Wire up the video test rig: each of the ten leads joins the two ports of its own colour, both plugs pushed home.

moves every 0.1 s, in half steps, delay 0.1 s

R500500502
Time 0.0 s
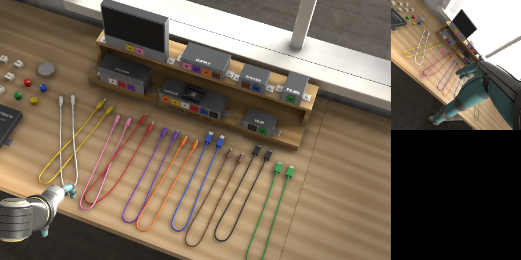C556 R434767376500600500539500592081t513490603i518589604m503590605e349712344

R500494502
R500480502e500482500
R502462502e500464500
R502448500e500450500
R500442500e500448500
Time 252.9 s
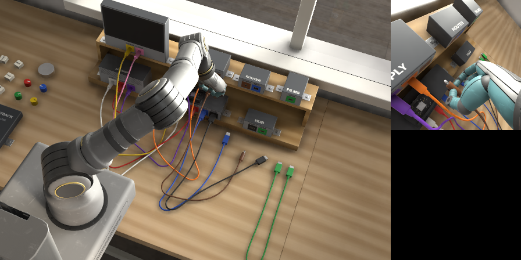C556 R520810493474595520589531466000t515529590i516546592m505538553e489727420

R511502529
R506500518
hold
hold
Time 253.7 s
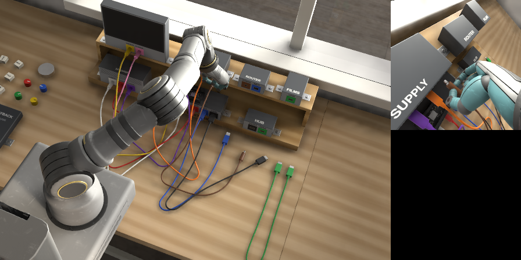C556 R523811500475595520589531466000t515529590i516546592m505538553e490732426

R506498516
R503498514
R503498512
hold
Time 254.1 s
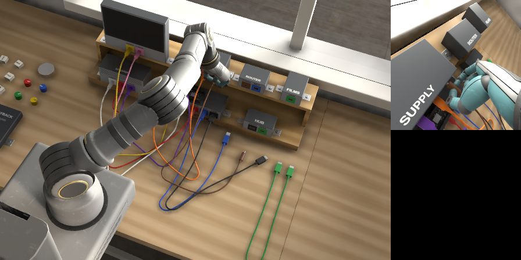C556 R523811502475595520589531466000t514529590i516546592m505538553e490734427

hold
hold
R501498510t504522486i505479483
R500496516t505524483i506477480
R498496522t505525482i506477479
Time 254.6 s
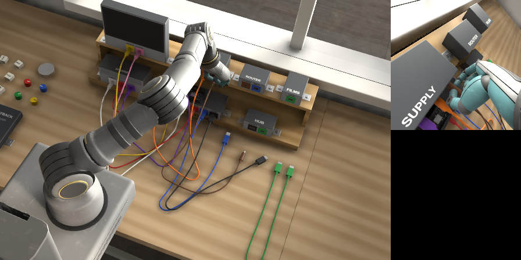C556 R524811503475595520589531466000t514529590i516546592m505538553e490734428

R497494526i506476479
R497496528
R497494528
hold
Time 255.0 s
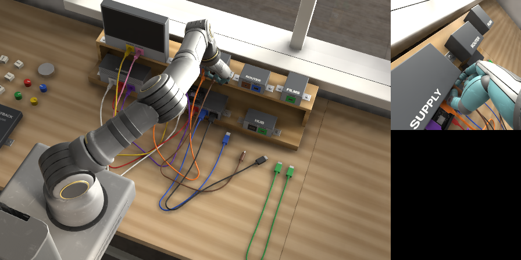C556 R524810504475595519589531465000t513530590i515547592m505538553e489736431

R494496525
R494496523
hold
hold
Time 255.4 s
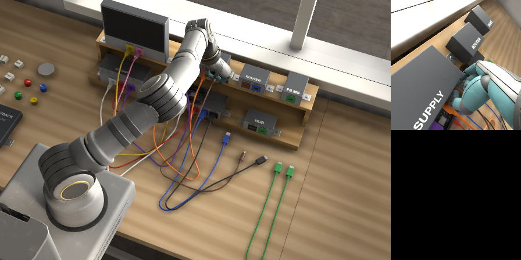C556 R524810505475595520588531465000t510531590i515548593m505538553e489737432

R495496515500498500500t508526479i507473475
R497498508t509527477i508472472
R500498502500500500500
R502500498t507522483i506476480
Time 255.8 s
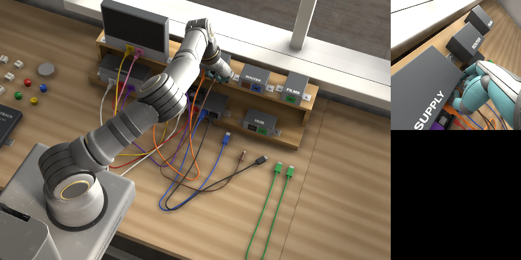C556 R524810505475595520588531465000t510531590i515548593m505538553e489736431

Rt502508496i502490495
R500500500t499500500i500500501
Rt499499500i500501500
Rt500499500i500502500
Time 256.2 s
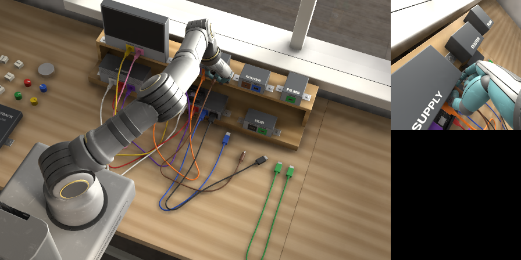C556 R524810505475595520588531464001t510529591i515549594m505538553e489736431

Rt500498499i500502499
Rt501495500i499505499m500500502
Rt503491500i499508498m500499505
Rt503494501i499506499m500498506
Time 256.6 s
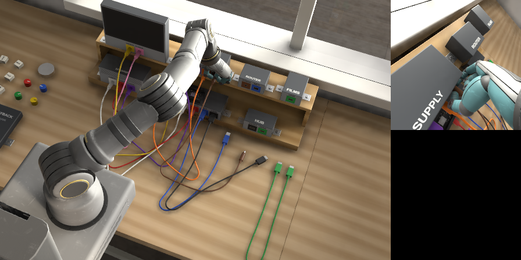C556 R524810505475595520588531465009t511524590i515554592m505537554e489736431

Rt503498500i500503499m500499506
R500496498m500500505
R497486490i500499500
R494474479
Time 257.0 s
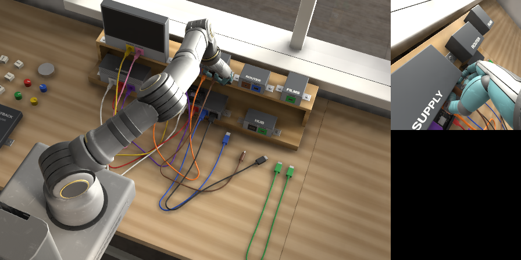C556 R524810504475595520588531465012t514522590i514557591m505536561e489735430

R486464463m500500501
R481458450e499452450
R478458444
R478462442
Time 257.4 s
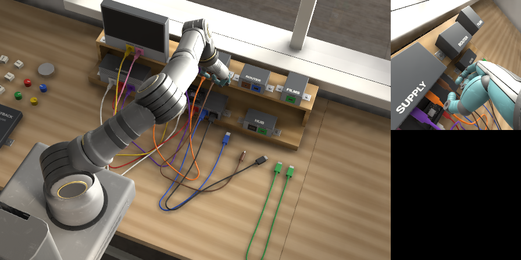C556 R521803497475595520588531465011t514522590i514556592m505536562e488727422

R481470450
R484478459
R492488477
R497494490
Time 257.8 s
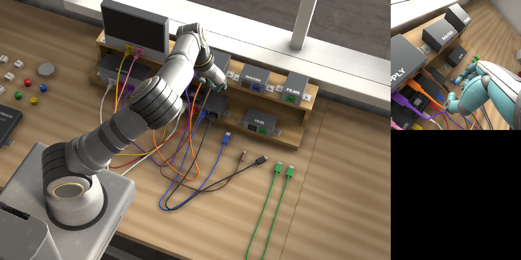C556 R518799489475595520588531465011t514522590i514556592m505536562e486720415

hold
hold
hold
B500492500
B500479500
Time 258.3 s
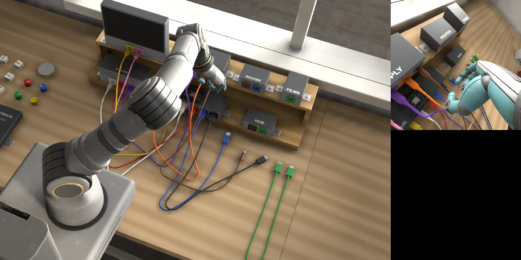C556 R518798489475595520588531465011t514522590i514556592m505536562e486720415

B500464500
B499452501
B499444501
B499440501
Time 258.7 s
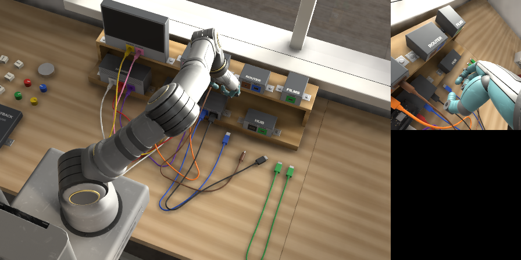C556 R530798483475595520588531465011t514522590i514556592m505536562e498720409

B500441500
B500446500
B500455500
B499467501
